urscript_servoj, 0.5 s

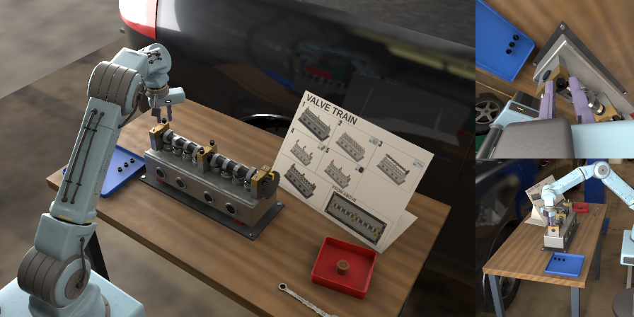R joints -8 41 22 77 -38 77 -42, 617 208 194, 0 0 -100, 79 -61 0, 21. Torso joints 493. Base. Camera -224 -666 1030, 63 44 -64, 57 -82 0
servoj([-0.1366, 0.7118, 0.3877, 1.3436, -0.6576, 1.3408, -0.7337])
rq_move(180)
set_torso([0.493])
set_base([0.000, 0.000, 0.0000])

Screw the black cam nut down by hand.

servoj([-0.0035, 0.7386, 0.5995, 1.3715, -0.8211, 1.3671, -1.7032])
set_base([0.000, 0.000, -0.0002])
